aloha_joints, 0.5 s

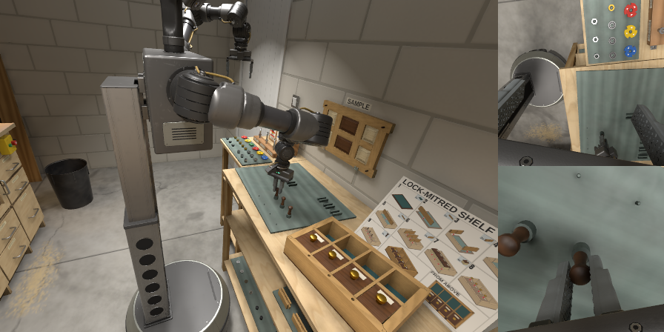R joints 77 7 -110 85 -67 -11 136, 480 -65 919, 0 0 -100, -53 85 0, 18. L joints 156 46 -137 111 -84 41 -151, 423 403 1371, 0 0 -100, 94 -33 0, 110. Torso joints 907. Base. Camera -40 -836 1519, 37 80 -47, 92 -38 8
[2.723, 0.799, -2.386, 1.934, -1.464, 0.710, -2.629, 1.00, 1.344, 0.120, -1.916, 1.485, -1.178, -0.194, 2.377, 0.17, 0.907, 0.000, 0.000, 0.000]

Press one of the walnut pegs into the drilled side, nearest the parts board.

[2.725, 0.796, -2.385, 1.932, -1.466, 0.713, -2.629, 1.00, 1.532, 0.287, -1.919, 1.791, -1.224, -0.114, 2.502, 0.00, 0.905, 0.000, 0.000, 0.000]
